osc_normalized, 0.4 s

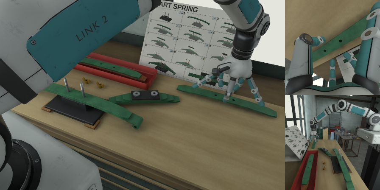R 722 -204 59, 0 -1 -100, 99 14 0, 71, tips 0 -43 146, 113 -37 129, 25 36 146, -26 35 146, -111 -36 131. Base. Camera 62 -237 546, 65 38 -66, 52 -85 2

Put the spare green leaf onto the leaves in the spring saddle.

[0.006, 0.004, -0.044, 0.000, 0.000, 0.000, 0.14, 0.000, 0.020, 0.000, 0.000, 0.000, 0.000, -0.005, -0.012, 0.000, 0.008, -0.017, 0.001, 0.000, 0.000, 0.000, 0.000, 0.000, 0.000]
